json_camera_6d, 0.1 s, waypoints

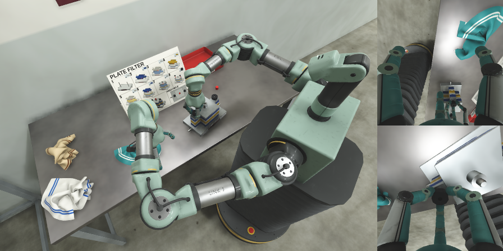R 35 -65 1002, 5 56 83, 96 19 -18, 25, tips 0 -20 146, 18 11 146, -18 10 146. L -129 96 798, 5 57 82, -95 -22 21, 142, tips 0 82 147, 71 -41 147, -71 -41 147. Base. Camera 913, -5 -57 -82
{"right": {"position": [0.035, -0.065, 1.002], "rotation": [0.259, -0.805, 0.534, 0.965, 0.189, -0.183], "gripper": 0.025, "thumb": [0.000, -0.020, 0.146], "index": [0.018, 0.011, 0.146], "middle": [-0.018, 0.010, 0.146]}, "left": {"position": [-0.129, 0.096, 0.798], "rotation": [-0.294, 0.795, -0.530, -0.954, -0.215, 0.207], "gripper": 0.142, "thumb": [0.000, 0.082, 0.147], "index": [0.071, -0.041, 0.147], "middle": [-0.071, -0.041, 0.147]}, "base": [0.000, 0.000, 0.000]}

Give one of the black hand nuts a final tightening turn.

{"right": {"position": [0.035, -0.065, 1.002], "rotation": [0.317, -0.793, 0.521, 0.947, 0.236, -0.216], "gripper": 0.021, "thumb": [0.001, 0.011, 0.127], "index": [-0.023, 0.000, 0.118], "middle": [0.016, -0.018, 0.114]}, "left": {"position": [-0.128, 0.095, 0.798], "rotation": [-0.283, 0.800, -0.530, -0.958, -0.207, 0.199], "gripper": 0.142, "thumb": [0.000, 0.082, 0.147], "index": [0.071, -0.041, 0.147], "middle": [-0.071, -0.041, 0.147]}, "base": [0.000, 0.000, -0.001]}
